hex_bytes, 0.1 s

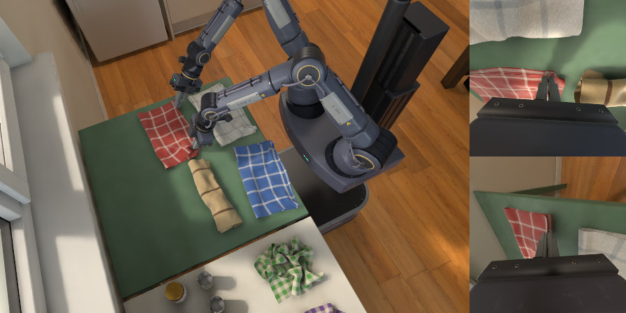R -252 1040 801, -45 81 -37, 72 58 38, 1. L -172 1044 617, -34 94 -6, 32 6 -94, 3. Base. Camera 1867, -3 88 48, 100 3 0

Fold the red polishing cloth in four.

80480C7FA800800800FF6805800810800800800FFF800800800
